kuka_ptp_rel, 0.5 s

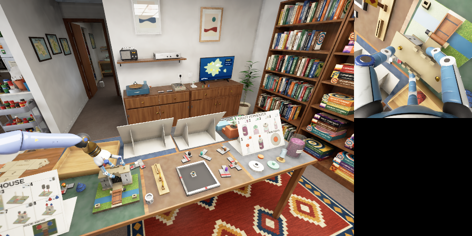R joints 27 56 -25 70 -2 42 -127, 492 -490 142, -4 -45 -89, 0 89 -45, 72, tips 0 -50 147, 36 20 153, -35 19 152. Torso joints 580. Base. Camera -213 -653 801, 84 -26 -47, -31 -95 -2

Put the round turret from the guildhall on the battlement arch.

GRIP(91.6)
SET_thumb({thumb_x 0.0, thumb_y -8.7, thumb_z 0.1})
SET_index({index_x 6.0, index_y 3.7, index_z -5.2})
SET_middle({middle_x -6.2, middle_y 4.7, middle_z -4.2})
